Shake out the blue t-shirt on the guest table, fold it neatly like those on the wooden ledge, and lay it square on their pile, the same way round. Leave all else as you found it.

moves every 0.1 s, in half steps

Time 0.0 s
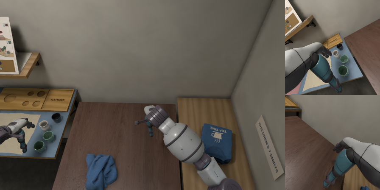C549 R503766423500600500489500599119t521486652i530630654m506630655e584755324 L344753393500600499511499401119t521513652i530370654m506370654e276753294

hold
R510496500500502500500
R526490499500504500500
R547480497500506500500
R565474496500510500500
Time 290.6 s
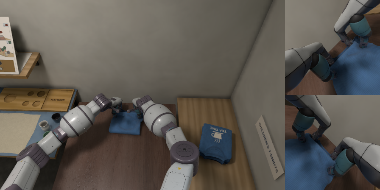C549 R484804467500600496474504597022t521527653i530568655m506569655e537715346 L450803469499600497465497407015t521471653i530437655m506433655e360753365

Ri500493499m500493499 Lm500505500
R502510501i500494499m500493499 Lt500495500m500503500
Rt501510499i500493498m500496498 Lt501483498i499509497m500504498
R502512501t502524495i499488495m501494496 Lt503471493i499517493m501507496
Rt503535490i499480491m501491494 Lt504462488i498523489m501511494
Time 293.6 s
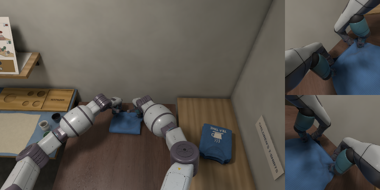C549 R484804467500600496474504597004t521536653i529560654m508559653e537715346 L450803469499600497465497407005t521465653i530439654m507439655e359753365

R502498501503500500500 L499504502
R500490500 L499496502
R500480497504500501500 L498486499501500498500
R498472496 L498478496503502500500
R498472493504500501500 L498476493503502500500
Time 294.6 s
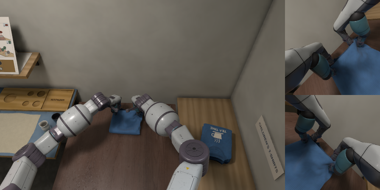C549 R484793465500600502475499597003t521536653i529560654m508559654e546708343 L450793467500600501464501407005t521464653i530439654m507439655e355752365

R501476486 L499474484503500500500
R501480486503498500500 L499480487
R500486490 L499484492
R501494496 L499492494500500500500
hold
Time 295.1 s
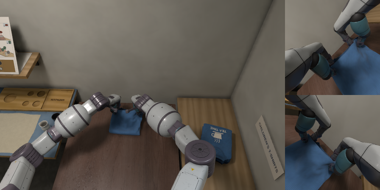C549 R484788462500600504474496596003t521536653i529560654m508559654e550705341 L450788464500600503464503407005t521464653i530439654m507439655e353752364

hold
hold
R499492492 L500492493
R497480483502500501500 L499480484503500500500
R497466473 L497466473
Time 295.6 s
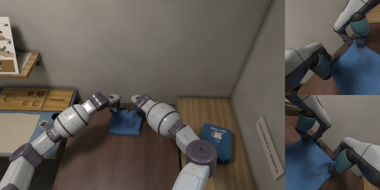C549 R484787460500600504474496596003t521536653i529560654m508559654e552704340 L450787462500600503464503407005t521464653i530439654m507439655e352752364

R498458466503500500500 L498458466503500500500
R497454463503500500500e536470482 L497454463503500500500e475488497
R500456463503500500500e534470481 L497456463503500502500e477486498
R502454464503500500500e535472479 L501454466503500502500e481488499
R503454465503500500500e534476478 L503454465503500500500e486490499
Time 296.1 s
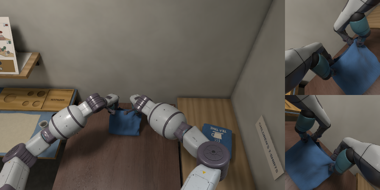C549 R483775452501600508474493596003t521537653i529560654m508559654e561697335 L449775454500600507464507407005t521464653i530439654m507439655e346749363

R504452464504500501500e534476478 L503452465503500500500
R504450464504500501500e532476477 L504450464504500501500
R504454464504500501500e533478475 L503450465504500501500
R502452467506500499500e529476477 L504450468506500499500
R504456471506500499500e525478479 L503456472506500499500
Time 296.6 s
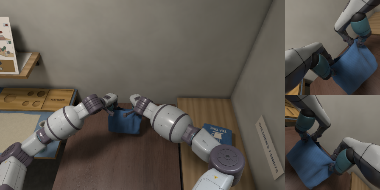C549 R484763443501599513474488596003t521537653i529561654m508559654e569692329 L450763445501599512464511407005t521464653i530439654m507438655e342747363

R504452478506500499500 L505452479506500499500
R516456482504500501500 L516456482504500501500
R528458486504500501500 L529458484504500501500
R543458489506500499500 L541460488506500502500
R548462493506498499500 L546460494507500500500
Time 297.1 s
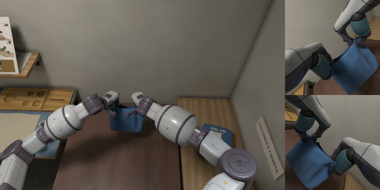C549 R489751438501598518474483595003t521537653i529561654m508559654e576687322 L455751440501599517464516408005t521464653i530439654m507438655e346745366

R542470496504500501500e525484473 L542468496
R533478499504500501500 L531478498503500500500
R516486499 L517488500m499512493
L504498501502500501500
hold
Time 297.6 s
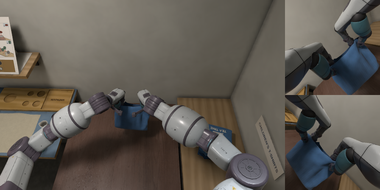C549 R496746438501598521474480594003t521537653i529561654m508559654e580685317 L462746440501598520464519409005t521464653i530439655m504439655e352744369

hold
hold
B500500494
B500502479
B500504461
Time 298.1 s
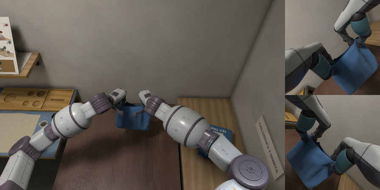C549 R500746436502598521476480595003t521537653i529561654m508559654e582685314 L466746440501598520462519409004t521464653i530439655m503439655e355744370

B500505448
B500505445
B500504452
B500503469
hold
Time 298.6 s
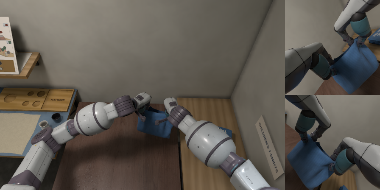C549 R531746423505598521492479598003t521537653i529561654m508559654e591685289 L498746432504598520448519417004t521464653i530439655m503439655e376744382

hold
hold
hold
hold
R503500500
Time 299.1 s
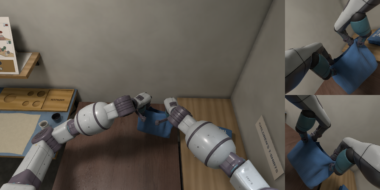C549 R530746423505598521492480598003t521537653i529561654m508559654e591685289 L497746432505598520448519417004t521464653i530439655m503439655e376744382

hold
hold
hold
R513496502 L513496502
R526492505500502500500 L528492506500502500500
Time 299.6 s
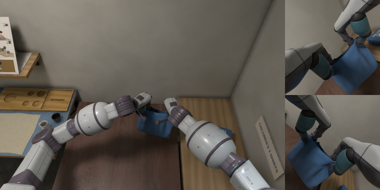C549 R531746424505598521492480598003t521537653i529561654m508559654e591685289 L498746432505598520448519417004t521464653i530439655m503439655e377744382

R546486509501504498500 L546486509503504500500
R557484510503504500500 L557484510503504500500
R562482511503504500500 L562482511503504500500
R562484511502504501500e508490486 L563484509503504500500
R562486511501504498500e507490488 L563484509503504500500
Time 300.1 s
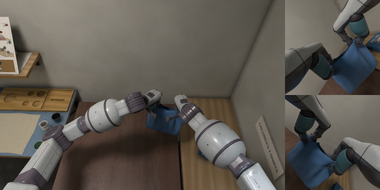C549 R545742426506597522495478598003t521537653i529561654m508559654e593684285 L512742435505598521445520419004t521464653i530438655m503439655e390742385

R563486509501504498500e507492488 L562486511503504500500
R563486509503504500500e507496488 L562486511504504498500
R563488509503504500500e507496488 L564490507502504497500
R562492506503504500500e507496488 L565492506502506497500
R565492506501504498500 L564494507
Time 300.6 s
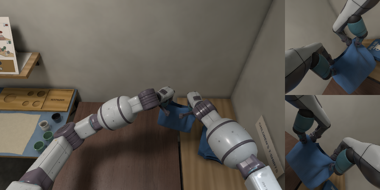C549 R561739428507597523499477597003t521537653i529561654m508560654e595682282 L528739437507597522442522421004t522464653i530438655m503439655e405738386

R565492506501504498500 L564494507503504500500
R562494506501504498500 L564494505503504500500
R564496505502506501500 L564494505503504500500e550480500
R564496505 L564496505501504498500
R566496504501504498500 L565494506501504498500
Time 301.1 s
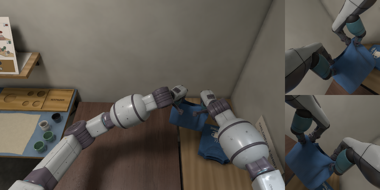C549 R578738429508597523502476597003t520537653i529561654m508560654e596683279 L545738438508597523440523424004t522464653i530438655m503439655e419734385

R565496503501504498500e503496492 L566496504501504498500
R566496501501504498500e503496492 L565496503502504497500
R563496502503504500500e503500492 L562498503502504497500
R553498502 L552500501503504500500
R539498501501504498500 L539500501
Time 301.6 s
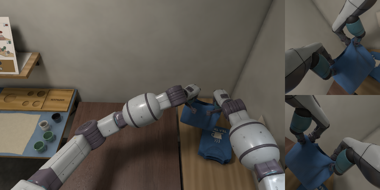C549 R594737430509597524505475597003t520537653i529561654m508560654e596683278 L561737439509597524437524426004t522464653i530438655m503439655e433729383

R520500500 L519500501
hold
hold
hold
L500500500
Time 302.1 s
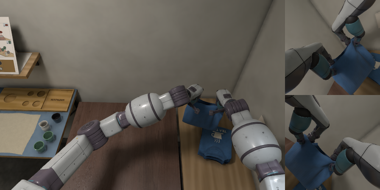C549 R596737430510596524506475597003t520537653i529561654m508560654e596683278 L564737439509597524437525426004t522464653i530438655m503439655e435728382

hold
hold
R500498500
L500500500
hold
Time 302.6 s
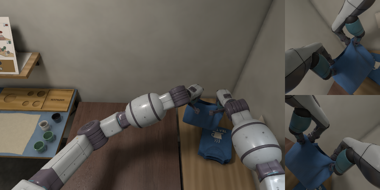C549 R596737430510596524506475597003t520537653i529561654m508560654e596683278 L564737439509597524437525426004t522464653i530438655m503439655e436728382

hold
hold
R510500503 L509500504501502498500
R520500507 L521500508
R533502512503502500500 L535500513503502500500
R543504516 L543502516503502500500
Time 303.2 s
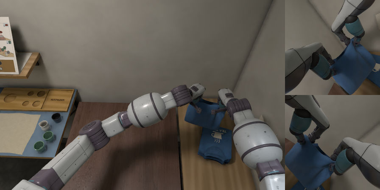C549 R600737431511596525506475597003t520537653i529561654m508560654e596684279 L568737441510596525437525427004t522463653i530438655m503439655e439727381

R548504516504502498500 L547502517504504498500
R545504516504502498500 L546502519505504496500
R543504516506504499500 L544504518
R543504516507504498500e494502515 L544506518504502498500
R543506516e492504514 L543504519507502498500
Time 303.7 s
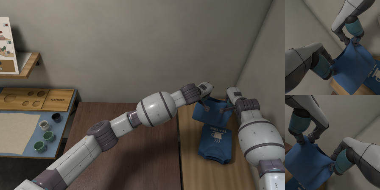C549 R612738435512595528508471595003t520537653i529561654m508560654e594686282 L579738445512596527435528429004t522463653i530438655m503439655e450722378

R543506516504502498500 L541504518507502498500e534478488
R541508515504504498500 L540510517505502496500e529470494
R540506517505504496500 L543508516505504496500e529460494
R541512518505502496500 L541510518e534458491
R543514519505500496500 L544512518507502498500e541458485
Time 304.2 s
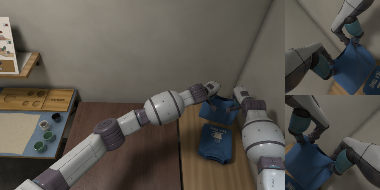C549 R622740440514594531509468594003t520537653i529561654m508560654e592689287 L590740450514594530434532432004t522463653i530438655m503439655e459714375

R546520519505500496500 L546518519e545460476
R543524519507502498500 L544524518505500496500e551462471
R535530516507502498500 L534530515505500496500e542474474
R523534509 L523532509507500498500e525486479
R510540497502500497500 L508538499e504502495
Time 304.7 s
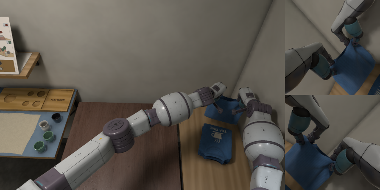C549 R632747444516592535509464593003t520537653i529561654m508560654e588696293 L600747454516593534435536433004t522463653i530438655m503439655e470705368

R498542486 L499540487e484510508
R492538477 L492538477501500498500e469510522
R491526471 L493528470e464504526
R490520463 L487518463e460506528
R488516456499500502500 L485516457497502500500
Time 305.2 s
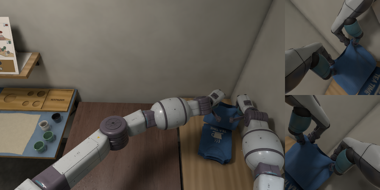C549 R631755438517592535509463592003t520537653i529561654m508560654e592699286 L598755448517592536435538434004t522463653i530438655m503439655e463707373

R484510454 L484512454
R483512453 L484512454496500502500
R484514454499500502500 L484512454
R486516455496500502500 L486514455
R485520457e517496460 L486520458496500502500e476510512
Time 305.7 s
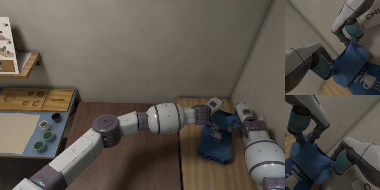C549 R627759426517593534510464593003t520537653i529561654m508560654e598698273 L594759436516592534435536433004t522463653i530438655m503439655e454712378

R486520462e514496463 L488520462
R489518467498498503500 L490516470
R492514477 L492512477
R495508486 L497508488
hold
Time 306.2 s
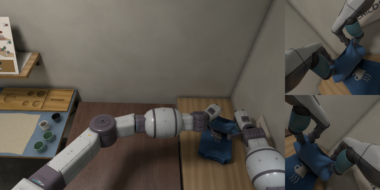C549 R624763418515593533509466593003t520537653i529561654m508560654e601698266 L592763429516593533435535433004t522463653i530438655m503439655e451714379

R500500500 L500500500
hold
hold
hold
R498504496 L496504495499500502500
R496508489 L496508489
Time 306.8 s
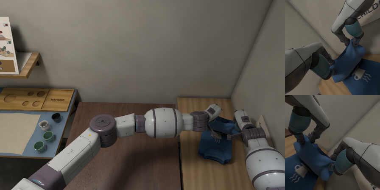C549 R624763418515593533509466593003t520537653i529561654m508560654e601698266 L592763429515593533435534432004t522463653i530438655m503439655e451714379

R493514480497498500500 L491514481
R489518474 L491518476498498499500
R489520472499498502500 L487520473497496500500
R489522474499496502500 L489520474
R491520476 L489520474499498502500
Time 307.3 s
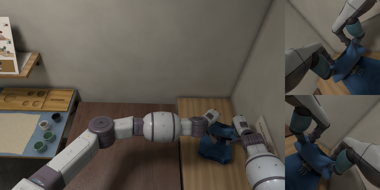C549 R621767412514594532508467594003t520537653i529561654m508560654e602699260 L589767423514594532436533431004t522463653i530438655m503439655e448718380

R489522474 L489524474499498502500
R489522474499498502500 L489524474e492510501
R489522474 L489522474e493510502
R489522474497500500500 L491520476499500502500e492510501
R489526474497500500500 L491524476e493514500
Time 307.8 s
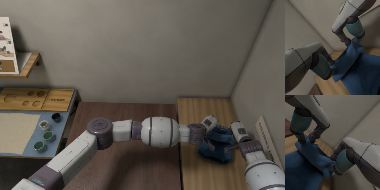C549 R618773406513594531507468595003t520537653i529561654m508560654e603701255 L586773416513594531436532430004t522463653i530438655m503439655e446721380

R489524477 L491524476497500500500e493512500
R493526475497500500500 L491526476
R492524477 L489524477496500502500
R492522477496500502500 L491524478
R493520480 L494520481
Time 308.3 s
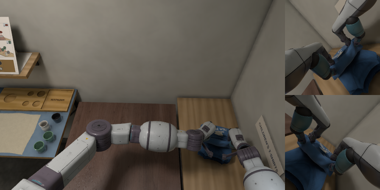C549 R616779400513595529507470595003t520537653i529561654m508560654e604704250 L583779410512595529436530429004t522463653i530438655m503440655e444725380

R495514486 L496516485497500500500
R498508493
hold
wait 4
L500502500
R500502500
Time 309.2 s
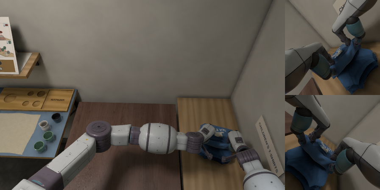C549 R615781398512595528507471595003t520537653i529561654m508560654e604704249 L583782408512595528436529429004t522463653i530438655m503440655e443726379

Rt504525492i500487494m499497497 Lt502473491i499513494m503504496
Rt502508498i501507500m498513500 Lt500491497i500492501m502489500
Rt501495500i500520501m498522500 Lt499505499i500480500m501482500
Rt501491501i499522501m499520501 Lt499509500i500479499m501479500
Rt501488501i499522499m499518500 Lt499511501i500480498m501481499
